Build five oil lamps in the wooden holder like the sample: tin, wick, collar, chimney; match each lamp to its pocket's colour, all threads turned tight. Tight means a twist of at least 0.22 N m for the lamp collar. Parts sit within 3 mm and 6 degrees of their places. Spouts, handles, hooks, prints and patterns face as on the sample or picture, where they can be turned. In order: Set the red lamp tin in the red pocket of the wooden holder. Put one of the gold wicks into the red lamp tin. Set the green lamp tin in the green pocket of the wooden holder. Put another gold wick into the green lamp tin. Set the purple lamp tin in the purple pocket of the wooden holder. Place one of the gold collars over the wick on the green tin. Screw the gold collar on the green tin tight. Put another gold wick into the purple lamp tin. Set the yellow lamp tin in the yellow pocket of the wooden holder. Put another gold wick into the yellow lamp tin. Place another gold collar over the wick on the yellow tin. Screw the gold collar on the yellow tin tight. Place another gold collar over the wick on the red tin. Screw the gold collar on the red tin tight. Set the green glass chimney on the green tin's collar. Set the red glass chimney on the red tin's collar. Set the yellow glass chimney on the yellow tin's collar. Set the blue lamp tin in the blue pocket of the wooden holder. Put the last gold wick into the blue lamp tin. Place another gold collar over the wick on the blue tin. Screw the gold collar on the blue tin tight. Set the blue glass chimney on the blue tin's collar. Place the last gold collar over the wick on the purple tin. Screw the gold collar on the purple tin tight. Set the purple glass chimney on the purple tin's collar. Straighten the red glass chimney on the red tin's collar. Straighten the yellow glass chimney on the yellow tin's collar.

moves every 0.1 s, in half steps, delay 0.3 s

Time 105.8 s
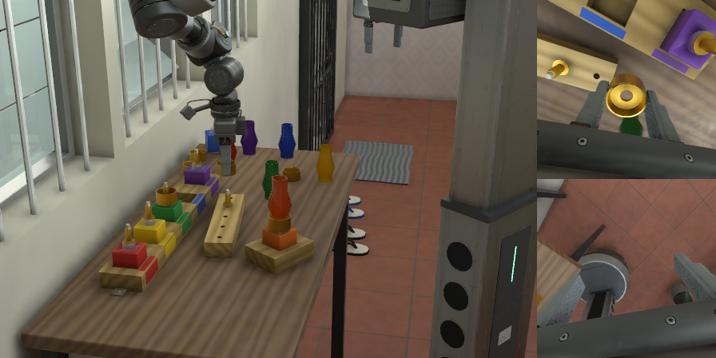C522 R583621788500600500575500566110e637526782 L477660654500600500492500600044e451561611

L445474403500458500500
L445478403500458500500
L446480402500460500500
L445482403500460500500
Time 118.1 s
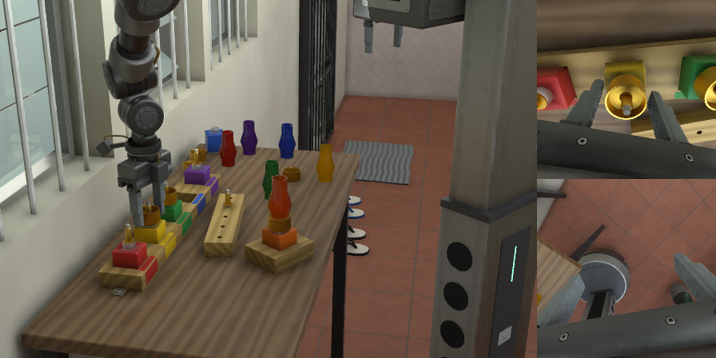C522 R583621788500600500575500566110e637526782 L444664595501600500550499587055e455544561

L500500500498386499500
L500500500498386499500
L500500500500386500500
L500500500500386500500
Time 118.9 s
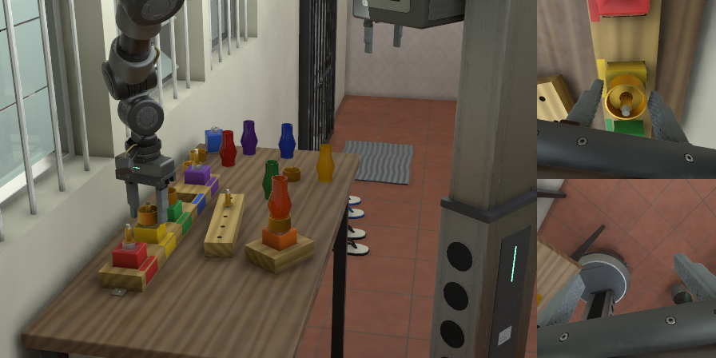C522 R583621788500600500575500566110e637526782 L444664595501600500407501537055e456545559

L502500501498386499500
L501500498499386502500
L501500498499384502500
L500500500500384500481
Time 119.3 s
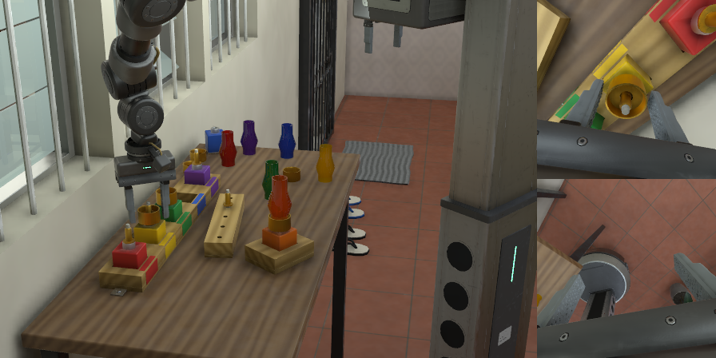C522 R583621788500600500575500566110e637526782 L444663596501600500410501457055e456546559

L500500500500386500500e499500502
L499500502500392500500
L502500501500430500500
L502500501
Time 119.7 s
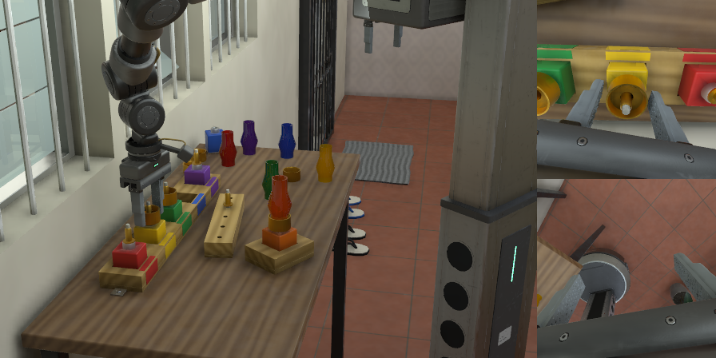C522 R583621788500600500575500566110e637526782 L444664595500600500469500405055e457547558

hold
L502500501501500498490
hold
hold
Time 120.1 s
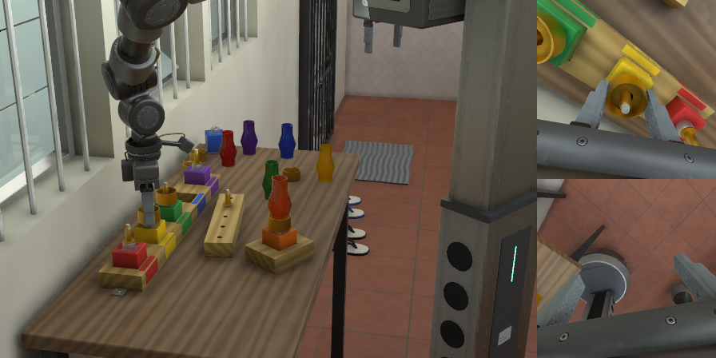C522 R583621788500600500575500566110e637526782 L443663595500600500520500402043e457546558

hold
L500500500500500500500
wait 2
L500500500500546500500
L500500500500590500500
L500500500500614500500
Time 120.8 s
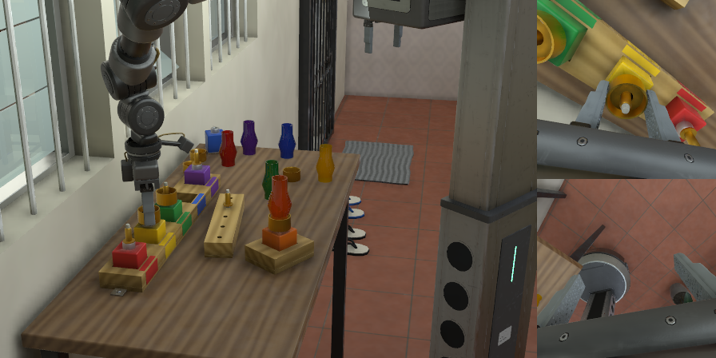C522 R583621788500600500575500566110e637526782 L444663595501600500520500402043e457546558

L500500500502614501500
L502500501502614501500
L502500501502616501500
L501500503500618500500e494494508
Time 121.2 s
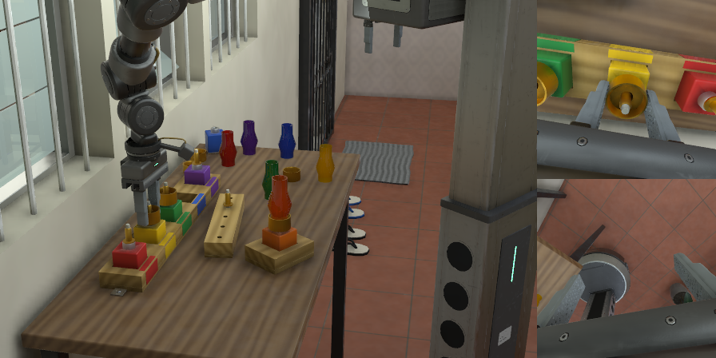C522 R583621788500600500575500566110e637526782 L444664595501600500462500408043e457546558

L501500503500616500500
L499500502501616498500
L500500500503614499500
L500500500502616501500
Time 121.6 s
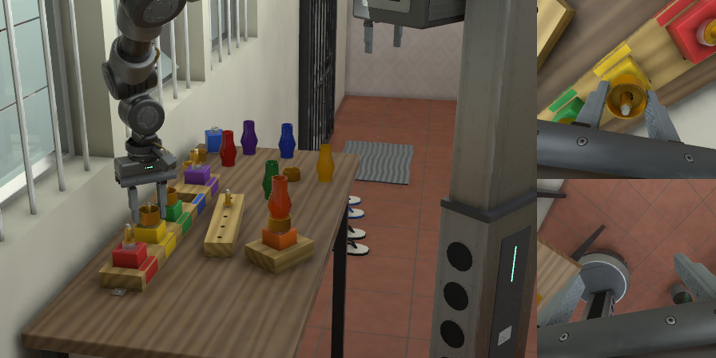C522 R583621788500600500575500566110e637526782 L444664595500600500406500465043e456546559

L502500501502616501500
L500500500500616500500e493492510
L500500500501616498500
L499500502500616500500
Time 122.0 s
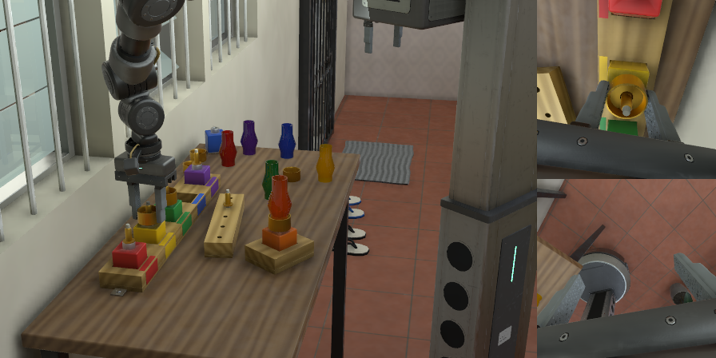C522 R583621788500600500575500566110e637526782 L444664595500600500410500543043e456545559

L501500503502614501500
L501500503503616499500
L499500502503616499500
L499500502503616499500
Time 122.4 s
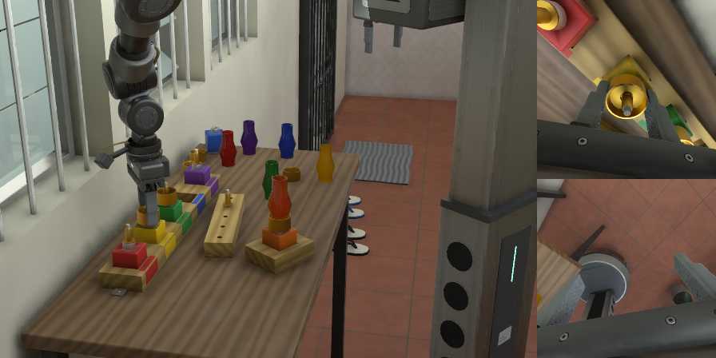C522 R583621788500600500575500566110e637526782 L444664595501600499470501595043e455544561

L499500502502614501500
L499500502502614501500e495490506
L502500501503616499500
L502500501503616499500
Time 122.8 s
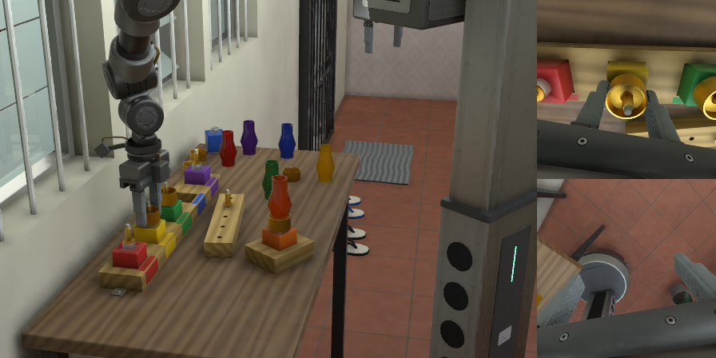C522 R583621788500600500575500566110e637526782 L444664595501600499549500587043e454544561

L502500501501616498500
L502500501501616498500
L502500501501616498500
L502500501501616498500
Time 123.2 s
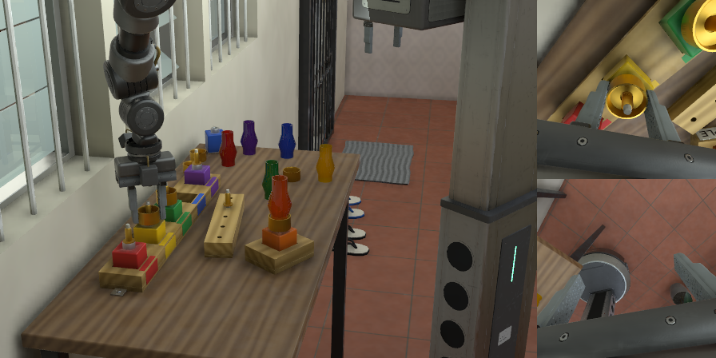C522 R583621788500600500575500566110e637527782 L443664595500600500597500525043e454542562

L502500501501600498512e496494509
L502500501500526500500
L502500501500442500500
L501500498500394500500
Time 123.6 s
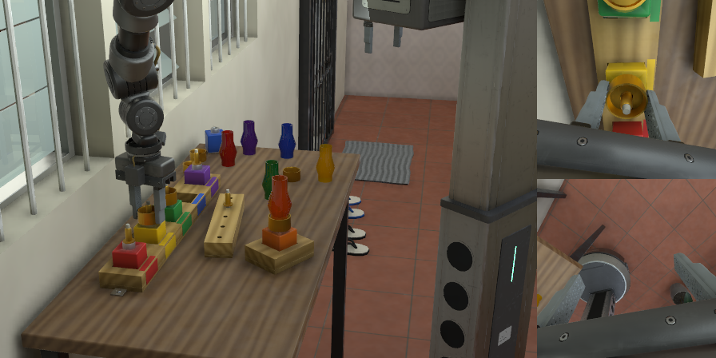C522 R583621788500600500575500566110e638527782 L444664595500600500585499448043e453542563

L499500497500384500500
L499500497500386500500
L500500500498384499500e501500498
L500500500498384499500
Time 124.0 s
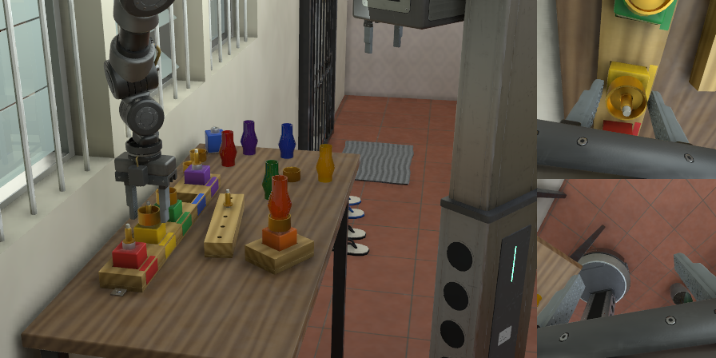C522 R583621788500600500575500566110e637526782 L444664596500600500599500483055e453542563

L499500502500384500500
L501500498500384500500
L501498498500384500500
L501498498498384499500
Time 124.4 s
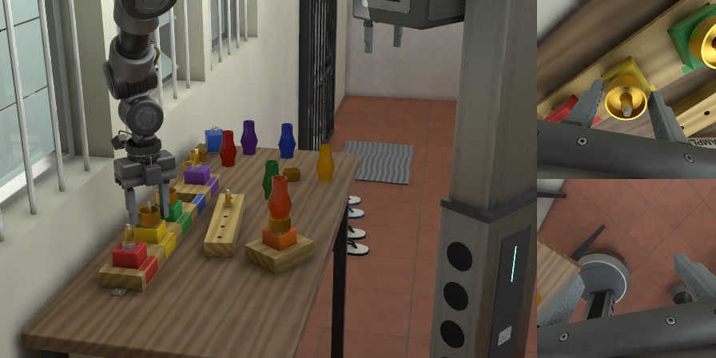C522 R583621788500600500575500566110e637526782 L444664596501600500586499551055e454543562

L500500500498384499500
L500500500498386499500e499500502
L502500501497384501500
L501500503499384502500
